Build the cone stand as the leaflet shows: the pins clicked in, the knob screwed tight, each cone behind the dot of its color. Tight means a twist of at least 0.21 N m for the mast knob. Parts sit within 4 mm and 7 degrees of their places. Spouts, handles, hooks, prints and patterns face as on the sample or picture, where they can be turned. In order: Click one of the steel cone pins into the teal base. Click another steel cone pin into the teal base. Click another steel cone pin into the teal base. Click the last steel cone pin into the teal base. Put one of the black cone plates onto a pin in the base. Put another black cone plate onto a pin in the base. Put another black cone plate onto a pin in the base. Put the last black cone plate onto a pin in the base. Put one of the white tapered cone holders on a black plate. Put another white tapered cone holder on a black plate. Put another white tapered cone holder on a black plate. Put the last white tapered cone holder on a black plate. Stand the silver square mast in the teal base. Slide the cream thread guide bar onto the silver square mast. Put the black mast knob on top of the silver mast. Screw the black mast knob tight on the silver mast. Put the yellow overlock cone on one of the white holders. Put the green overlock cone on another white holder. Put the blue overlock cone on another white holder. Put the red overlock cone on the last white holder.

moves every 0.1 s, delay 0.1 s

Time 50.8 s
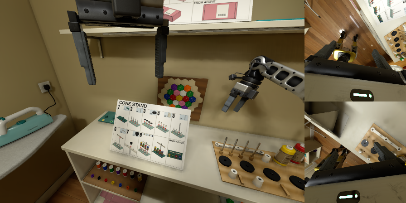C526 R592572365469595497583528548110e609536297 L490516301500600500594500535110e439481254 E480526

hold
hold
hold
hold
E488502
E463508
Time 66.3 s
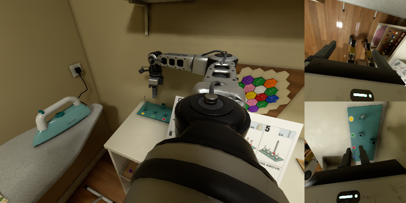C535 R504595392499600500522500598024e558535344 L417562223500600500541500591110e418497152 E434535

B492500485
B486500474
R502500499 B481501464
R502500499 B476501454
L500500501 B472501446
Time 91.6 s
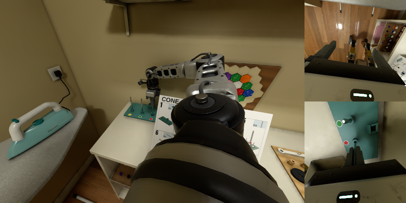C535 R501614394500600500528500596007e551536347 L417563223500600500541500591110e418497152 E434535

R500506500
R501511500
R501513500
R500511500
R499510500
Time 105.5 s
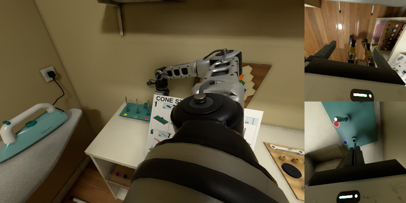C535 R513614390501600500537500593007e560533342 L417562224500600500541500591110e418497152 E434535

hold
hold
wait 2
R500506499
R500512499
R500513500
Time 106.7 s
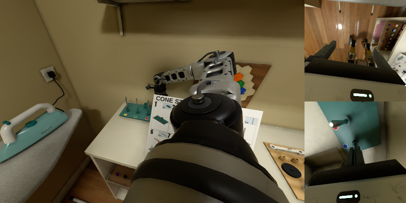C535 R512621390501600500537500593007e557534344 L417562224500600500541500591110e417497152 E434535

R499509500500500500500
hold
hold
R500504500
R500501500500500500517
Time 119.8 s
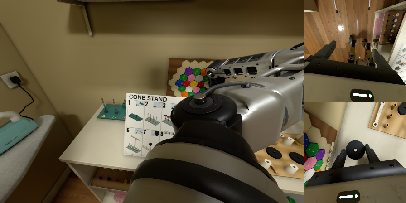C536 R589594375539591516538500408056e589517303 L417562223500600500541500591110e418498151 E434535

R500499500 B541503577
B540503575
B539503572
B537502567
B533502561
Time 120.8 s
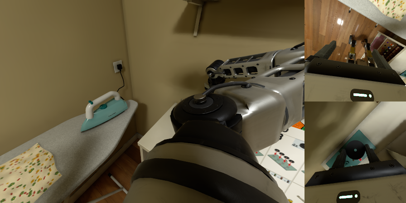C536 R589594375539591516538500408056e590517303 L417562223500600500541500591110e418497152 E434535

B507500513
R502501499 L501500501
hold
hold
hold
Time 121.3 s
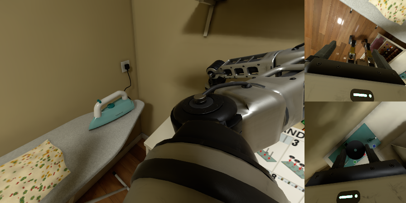C535 R590594375539591516538500408056e589517303 L417562224500600500541500591110e417497152 E434535

R499500501500501500500
hold
hold
R496504495
R493508490
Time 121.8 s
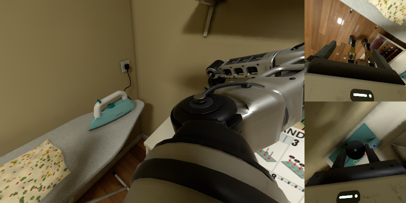C535 R589595374539591516537500407056e589517303 L417562224500600500541500591110e417497152 E434535

R495508492
R498508496
R499508498
R499508500
R500507500
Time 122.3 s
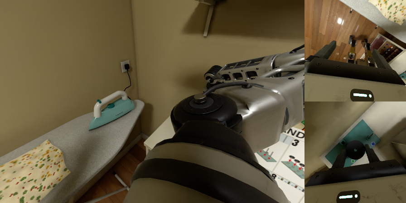C535 R587599371539591516537500407056e590517302 L417562224500600500541500591110e417497152 E434535

R500507500
R500507500
R500508500
R500508500
R500509500
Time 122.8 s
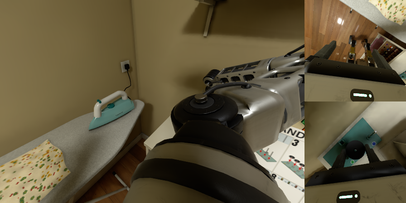C535 R587604371539591516537500407056e589519304 L417562224500600500541500591110e417497152 E434535

R500517500
R500526500e500512507
R500531500e499516510
R500533500e498515511
R499530500e497516512
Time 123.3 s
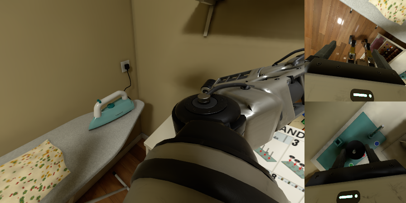C535 R588618371539591516537500407056e589526309 L417562224500600500541500591110e417497152 E434535

R499525501
R499518500
R499512500
R499506500
hold
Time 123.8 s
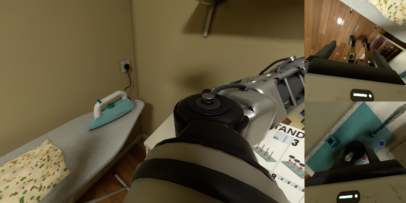C535 R588627371540590516537500407056e587530313 L417562224500600500541500591110e417497152 E434535

hold
R499500501500500501510
R499500501500500501508
R499500500
hold
R501496499
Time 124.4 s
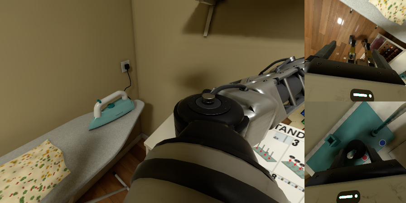C535 R587627372539591516537500407064e588530312 L417562224500600500541500591110e418497152 E434535

R501489500
R499478501
R498467502500499500500
R495461504500498499506e503484488
R491459508500496499500
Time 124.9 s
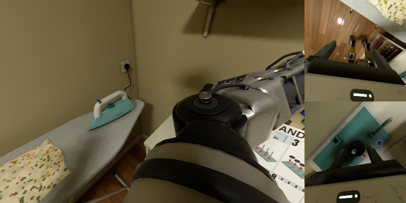C535 R587615372539591516538500408064e589524308 L417562224500600500541500591110e418497152 E434535

R487459513500495499500
R484460516501494499500
R483465517501493499500
R484472516500493499500e496496506
R486479514500495499500
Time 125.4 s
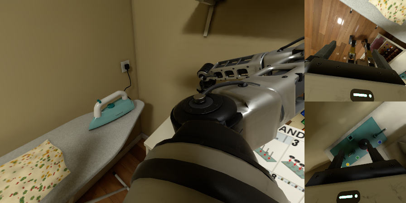C535 R579594380538590521548500412070e587517309 L417562224500600500541500591110e418497152 E434535

R490486510501497499500
R494492505501498499500
R497497502
hold
hold
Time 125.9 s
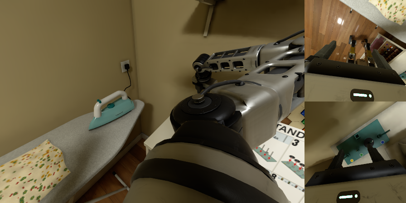C535 R575588383539589524552500415070e586516310 L417562224500600500541500591110e418497152 E434535

hold
B499500498
B496500492
B492500483
B487500473
R502500500 B483501464
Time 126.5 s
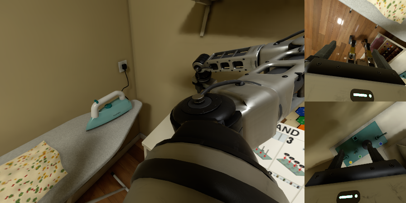C535 R575588383539589524552500415070e588516309 L417562224500600500541500591110e418497153 E434535

B479501457
R501500499 L500500500 B475501450
R501500499 B472501443
L501500501 B470502436
B468502431
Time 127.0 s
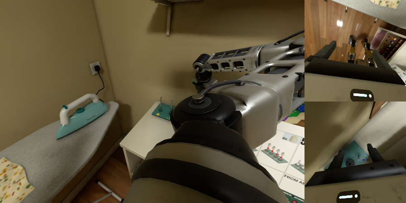C536 R575588383539589524552500415070e590516307 L417562224500600500541500591110e417497154 E434535

B465502428
R501500500 B464503425
B463503422
B462503420
L500500500 B462503421
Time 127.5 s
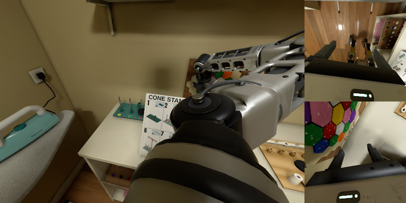C535 R575588383539589524552500415070e591516306 L417562224500600500541500591110e417497155 E434535

B463503422
B464502424
B465502427
B467502431
B470502436
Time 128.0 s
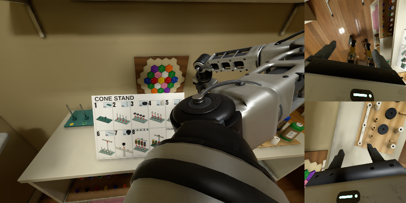C536 R575588383539589524552500415070e590516307 L417562224500600500541500591110e417497154 E434535

L499500499 B472502442
B475501449
R499500500 B479501456
B483501464
R498499500 B487500472
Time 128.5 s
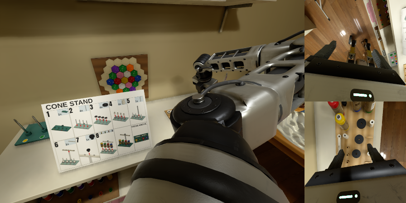C535 R575588383538589524552500415070e586516310 L417562224500600500541500591110e417497152 E434535

R498499500 B491500481
L500500500 B496500490
L500500499
hold
R499500500
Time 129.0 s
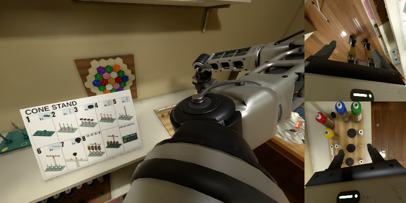C535 R575588383539589524552500415070e586516310 L417562224500600500541500591110e417497152 E434535

L500500500
hold
hold
R495506501500497500500
R489514503501494499500
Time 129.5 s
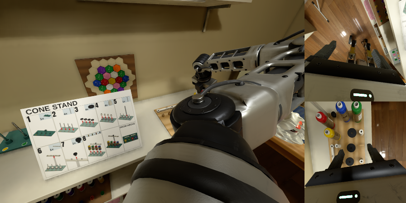C535 R574589384538589525554500416070e586517311 L417562224500600500541500591110e417497152 E434535

R482523505501490498500
R477530506502487498500
R474534506502486498500
R473535506502485498500
R472536506502484497500e490513520
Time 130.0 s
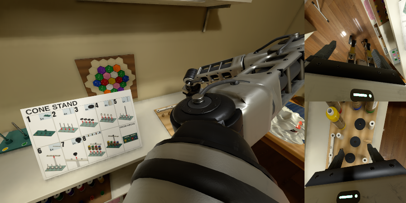C535 R561606387534587536572500431070e582521319 L417562224500600500541500591110e417497152 E434535

R473535506503485498500
R475533506503487499500
R480531505502489499500
R487524503501493499500
R494517501500496500500
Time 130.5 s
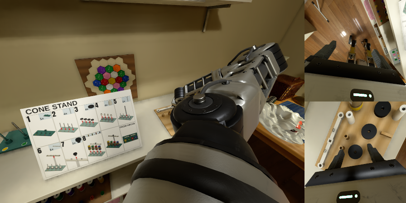C535 R549623389528584547586500449070e575527330 L417562224500600500541500591110e418497152 E434535

R498508500
R499502500500500500500
hold
hold
hold
R500506500
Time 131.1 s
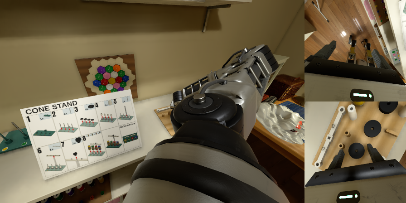C535 R549625390527584547587500450070e573528331 L417562224500600500541500591110e418497152 E434535

R500511500
R500513500
R499513500
R499511500
R500507500
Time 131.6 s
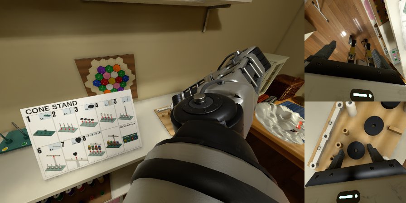C535 R548631390527584547587500450070e570531335 L417562224500600500541500591110e418497152 E434535

R501504500
hold
hold
R500500500500500500460
R500500500500500500460
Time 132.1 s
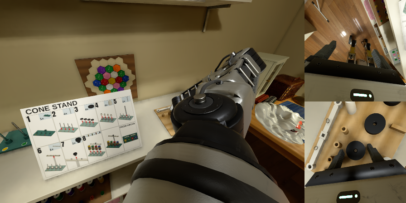C535 R549633390527584547587500450070e570531335 L417562224500600500541500591110e418497152 E434535

R500500500500500500460
R500500500500500500490
R500500500500500500490
R500500500500500500490
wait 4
R499491500
R498481500
R496470500500503500500
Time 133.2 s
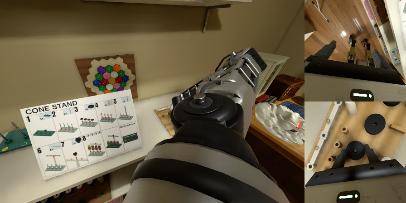C536 R548630390527584547587500450056e572529333 L417562224500600500541500591110e418497152 E434535

R492461502500506500500e513494487
R486457504500508500500
R482457505500511500500
R479459505500513499500
R477460505500513499500
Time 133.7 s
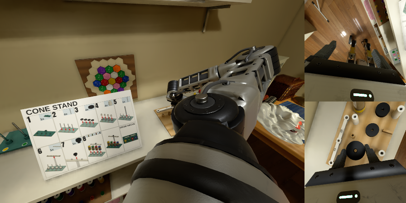C535 R541608391534584542578500438056e574528331 L417563224500600500541500591110e417497152 E434535

R477460506500514500500
R478461506500514500500
R480465505500512500500
R483470504500510500500e484508513
R488477502501508500500e487508510
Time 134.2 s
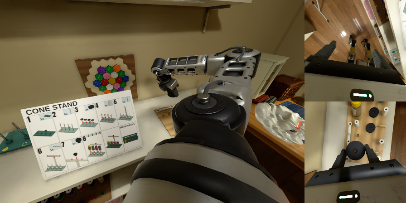C535 R529587394543584533561500421056e565531339 L417563224500600500541500591110e417498152 E434535

R492485502501505499500
R496493501500502499500
hold
hold
hold
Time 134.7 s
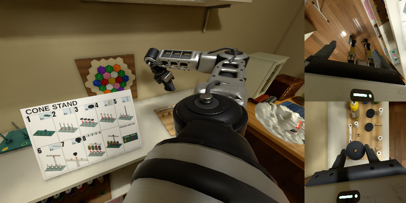C535 R526581394546584530556500417056e563532341 L417562224500600500541500591110e417497152 E434535

B501500503
B505500510
B510500520
B516500531
R498500501 B521501541
L499500499 B525501549
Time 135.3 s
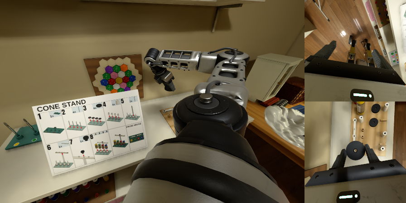C535 R526581394545584530556500417056e563532340 L417562224500600500541500591110e417497152 E434535

R498500500 B528502557
B532502564
B535502569
B537502573
B538503576
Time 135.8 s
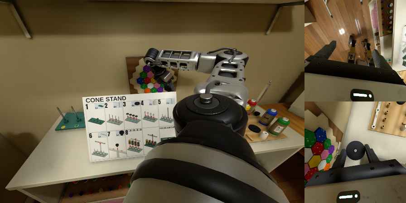C536 R526582395546584530556499417056e557532343 L417562223500600500541500591110e418497150 E434535

B538503578
R499499499 B538503577
B537503575
B536503572
B533502568
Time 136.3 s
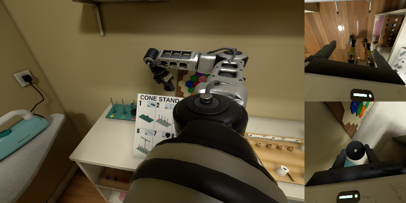C536 R526582395546584530556499417056e562532341 L417562223500600500541500591110e418497152 E434535

B530501562
R502500500 B527501554
L501500500 B523501546
B519501537
B514501527
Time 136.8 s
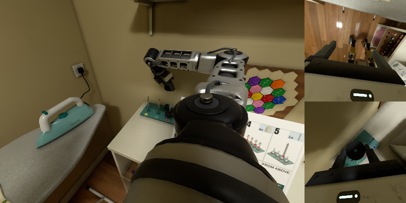C536 R526581395546584530556499417056e563532341 L417562223500600500541500591110e418497152 E434535

R502500500 B508500516
L501500501 B503500507
R502500500500500501500
hold
hold
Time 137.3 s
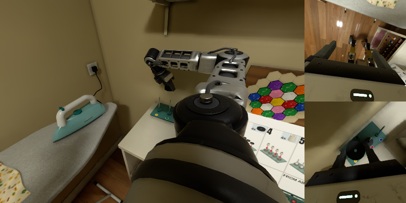C535 R526582395545584530556500417056e563532340 L417562224500600500541500591110e417497152 E434535

R500500500
hold
hold
R502509500
R504519500
R506528500
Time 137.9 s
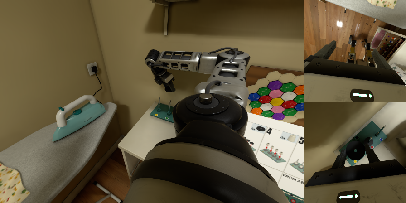C535 R527586395545584530556500417056e563532340 L417562224500600500541500591110e417497152 E434535

R506533499
R504529499
R502521500
R501516500
R500513500
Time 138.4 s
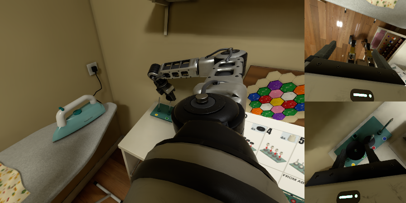C535 R529599395545584530556500417056e563532341 L417562224500600500541500591110e417497152 E434535

R500512500
R500514500
R500520500
R500527500
R500532500
